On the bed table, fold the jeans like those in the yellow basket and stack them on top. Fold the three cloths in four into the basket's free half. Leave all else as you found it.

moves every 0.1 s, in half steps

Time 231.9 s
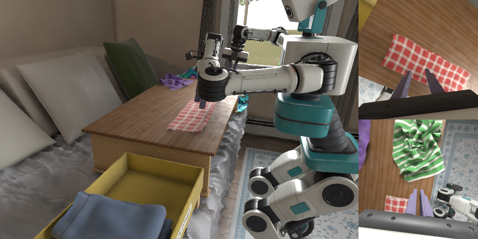C523 R570587584487599504594513469010e643529621 L525591505487598513473484595048e527547425

R520500526500500492500 L498508534491532494500
R520500526498500491500 L498510534491532494500
R520500526497500493500 L496512534493534497500
R522500524499500494496 L496512532493534497500
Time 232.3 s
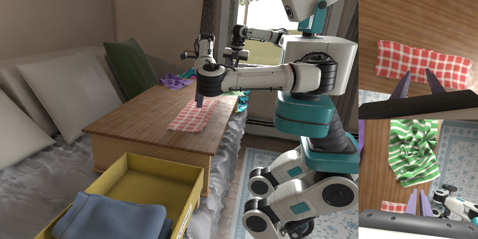C523 R575587590493600502595508469010e647531621 L524593512494600508498492600051e527546434

R520500524500500492500 L496514532491532496500
R520500524498500491490 L496516534491532496500
R520500524497500493500 L496518534493532497500
R518500522499500494500 L498516530493530497500
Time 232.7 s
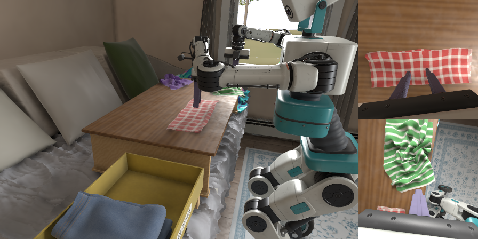C523 R579587596498600500595502469000e650532621 L523597520499600502523498597051e528546445

R510500512 L499510518496520499500
R504500503500500498500
hold
R500500500
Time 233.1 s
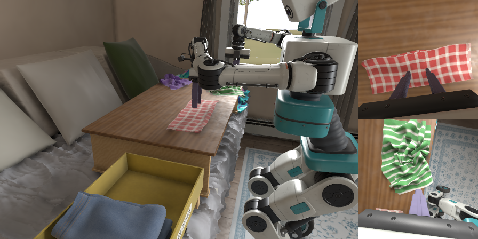C523 R581587597500600500595500469000e651532621 L523598522500600500531500595051e529546449

L500504500
L500518500
L500532500
L500538500
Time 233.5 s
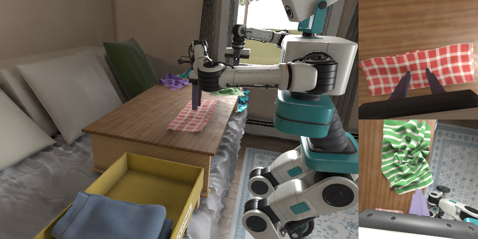C523 R581587597500600500595500469000e651532621 L523602522500600500531500595051e529548448

L500536500500498500500
L502524498
hold
hold
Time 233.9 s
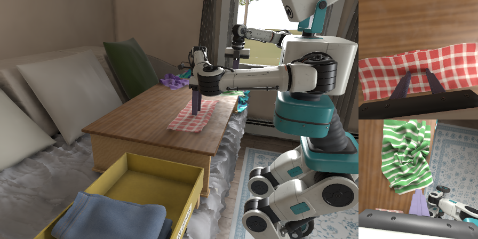C523 R581587597500600500595500469000e651532621 L523607522500600500530500595051e529551448

hold
hold
L500504500
L500506500
L500508500500500500497
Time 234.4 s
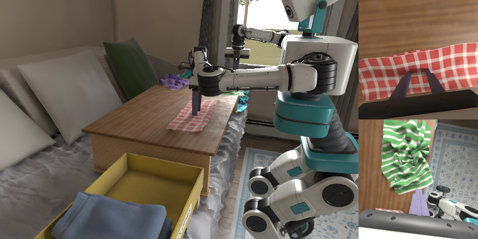C523 R581587597500600500595500469000e651532621 L523607522500600500530500595051e529551448

L500508500
hold
hold
hold
L500508500498500500496
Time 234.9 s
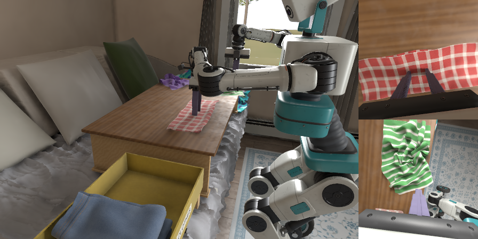C523 R581587597500600500595500469000e651532621 L523607522500600500530500595044e529551448

hold
hold
hold
L498508498500500500495
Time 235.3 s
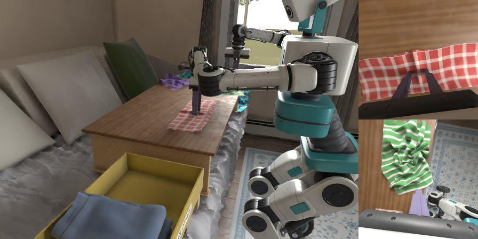C523 R581587597500600500595500469000e651532621 L523607522500600500531500595039e529551448

hold
L500508498498500500497
L500508498498500500490
L500508498500500500497
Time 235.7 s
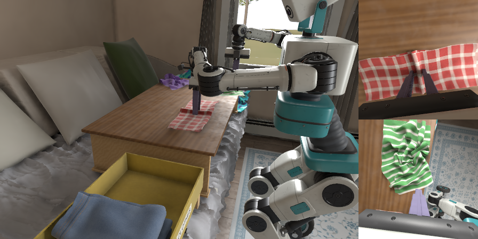C523 R581587597500600500595500469000e651532621 L523607522500600500531500595029e529551448

hold
L500508498498500500497
hold
hold
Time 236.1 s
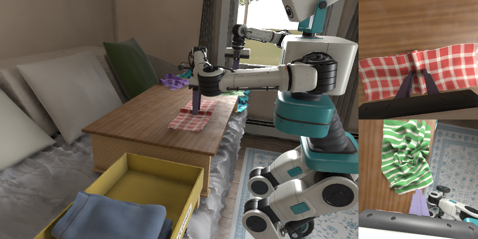C523 R581587597500600500595500469000e651532621 L523607522500600500531500595028e529551448

hold
hold
hold
L500508498500500500496
hold
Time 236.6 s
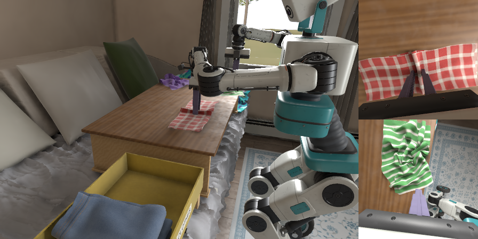C523 R581587597500600500595500469000e651532621 L523607522500600500531500595023e529551448

L500508500498500500497
hold
L500508498500500500496
hold
